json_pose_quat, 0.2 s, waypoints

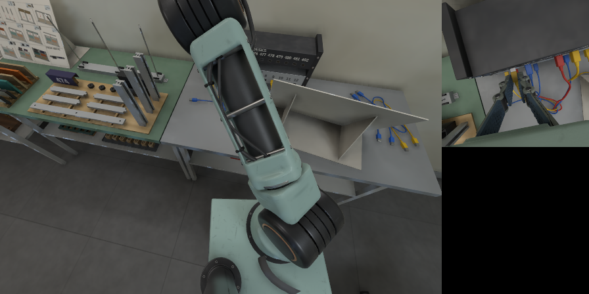R 687 155 941, 30 -7 -95, -20 -98 1, 13. Base. Camera -15 137 1406, 49 1 -87, 3 -100 0
{"arm": {"position": [0.687, 0.155, 0.941], "rotation": [0.022, 0.982, -0.101, 0.157], "gripper": 0.013}, "base": [0.000, 0.000, 0.000]}

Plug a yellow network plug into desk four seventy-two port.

{"arm": {"position": [0.700, 0.153, 0.942], "rotation": [0.020, 0.980, -0.099, 0.174], "gripper": 0.001}}
